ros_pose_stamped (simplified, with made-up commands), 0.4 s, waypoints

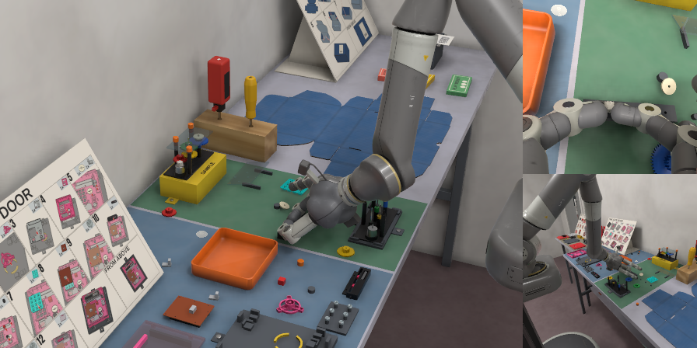R 586 21 25, 74 -6 -67, 5 -99 15, 3, tips 0 -15 158, 30 95 176, 0 11 160, -30 95 176. Base. Camera -36 1360 1002, 39 -77 -50, -89 -46 1
pose: {position: {x: 0.5865, y: 0.0215, z: 0.0255}, orientation: {x: 0.911, y: 0.054, z: 0.405, w: 0.058}}
gripper: {position: 0.0029}
thumb: {thumb_x: 0.0000, thumb_y: -0.0149, thumb_z: 0.1576}
index: {index_x: 0.0303, index_y: 0.0948, index_z: 0.1762}
middle: {middle_x: 0.0000, middle_y: 0.0113, middle_z: 0.1601}
ring: {ring_x: -0.0303, ring_y: 0.0947, ring_z: 0.1764}
base: {forward: 0.0000, left: 0.0000, turn_left: 0.000}

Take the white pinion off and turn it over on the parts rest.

pose: {position: {x: 0.5872, y: 0.0214, z: 0.0236}, orientation: {x: 0.911, y: 0.054, z: 0.404, w: 0.059}}
gripper: {position: 0.0112}
thumb: {thumb_x: 0.0000, thumb_y: -0.0198, thumb_z: 0.1575}
index: {index_x: 0.0303, index_y: 0.0946, index_z: 0.1763}
middle: {middle_x: 0.0000, middle_y: 0.0166, middle_z: 0.1604}
ring: {ring_x: -0.0303, ring_y: 0.0944, ring_z: 0.1764}
base: {forward: -0.0001, left: -0.0001, turn_left: 0.000}
